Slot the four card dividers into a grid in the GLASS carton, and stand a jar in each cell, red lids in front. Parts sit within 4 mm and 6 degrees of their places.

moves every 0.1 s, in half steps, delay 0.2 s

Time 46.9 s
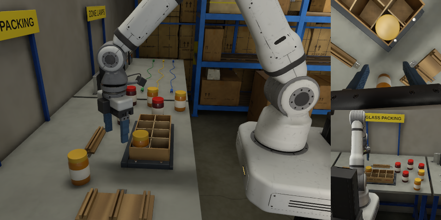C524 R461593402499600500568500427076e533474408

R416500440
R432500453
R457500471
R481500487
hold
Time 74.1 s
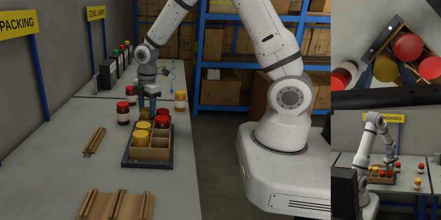C524 R484603463500600500568500427053e540473436

R500500500
R500502500500500500510
R500502500500500500509
hold
hold
R502496499
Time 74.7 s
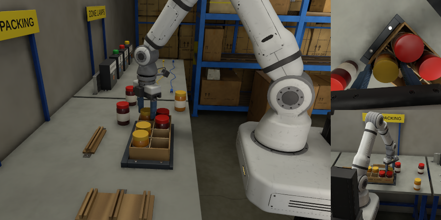C524 R484603463500600500568500427062e539474436

R502474499
R500448503500500500514
R498432513
R491434529
R480456557
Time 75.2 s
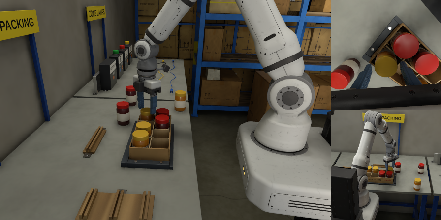C524 R484594464500600500568500427062e544470434

R471480583
R466496598
R463500601
R465500600
R466502601
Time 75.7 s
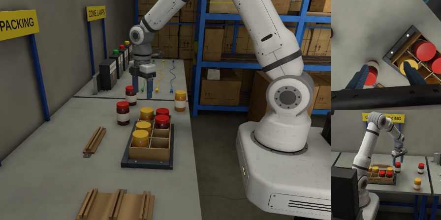C524 R477588484500600500568500427076e541475443

R464502602
R463504601
R465504600
R466506601
R466508601
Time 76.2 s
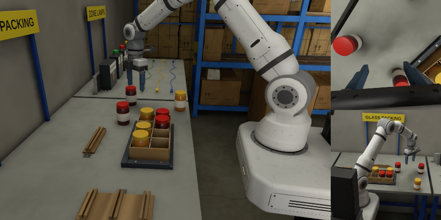C524 R467589510500600499568499427076e532488458

R465512597
R472516577
R481518554
R491512529
hold
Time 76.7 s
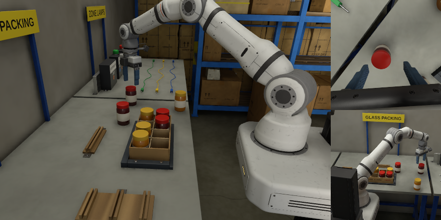C524 R460593531500600499568499427076e525507471

hold
hold
hold
R500520497
R500540494
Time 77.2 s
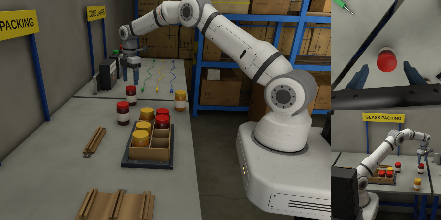C524 R459593533500600500568500427076e525508472

R500552497
R500544500500500500466
R500530500
R500514500
R500504500
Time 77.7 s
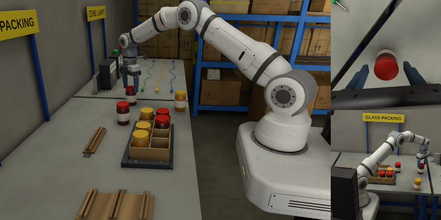C524 R459603532500600500568500427076e524512473

hold
hold
hold
hold
hold
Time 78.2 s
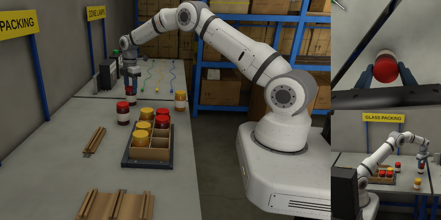C524 R459604532500600500568500427053e523512473

R502470496
R505442488
R514418464
R524418439
R531426420
R536442408
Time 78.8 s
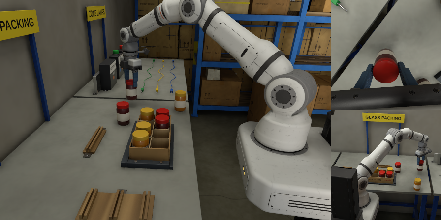C524 R462591526500600500568500427053e528500467

R538456401
R540464396
R540472394
R540478394
R540482394
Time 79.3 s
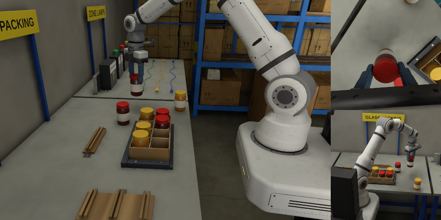C524 R472580500500600500568500427053e539479450

R540484394
R542486392
R542488392
R540492394
R540492394
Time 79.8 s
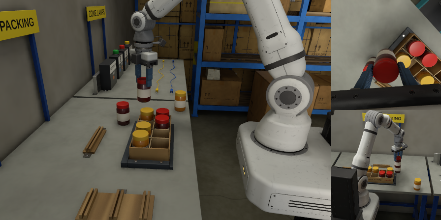C524 R482576473500600500568500427053e551467434

R540494394
R542496392
R542498392
R540498396
R532504414
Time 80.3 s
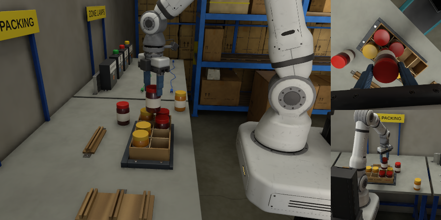C524 R493575445500600500568500427053e564461421

R524508436
R512506465
hold
hold
R498500501
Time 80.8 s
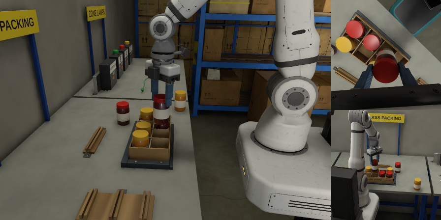C524 R499577431500600500568500427053e569459417

R500502500
R500518500
R501536502
R501546502
R500546500
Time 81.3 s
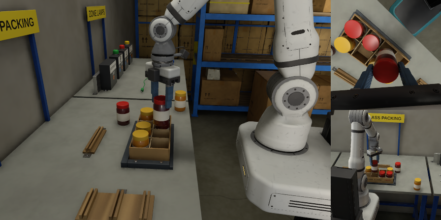C524 R499581432500600500568500427053e566460417

R500540500
R500536500
R500542500
R500552500
R500554500
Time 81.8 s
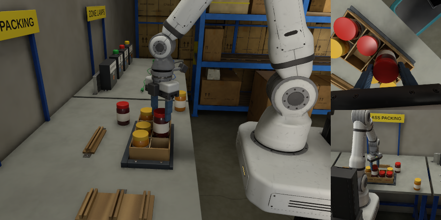C524 R499592432500600500568500427053e558462419

R500548500
R500532500
R500518500
hold
hold
